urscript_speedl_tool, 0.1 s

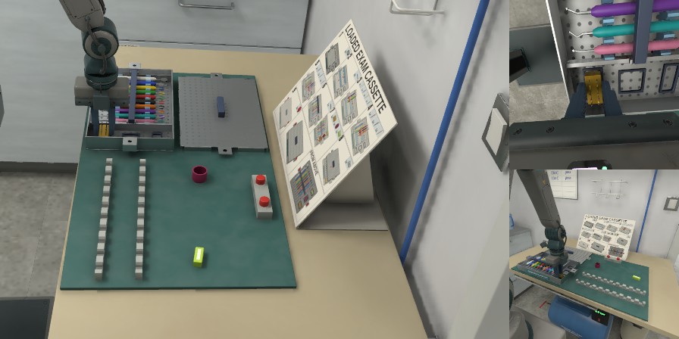R -242 910 1286, 1 100 1, 99 -1 11, 21. Base. Camera 949, 6 61 79, 99 -10 0

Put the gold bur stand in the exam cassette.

speedl(in_tool([0.001, 0.001, 0.026, 0.00, 0.00, 0.00]), a=5)
rq_move(255)
set_base([0.000, 0.000, 0.00])
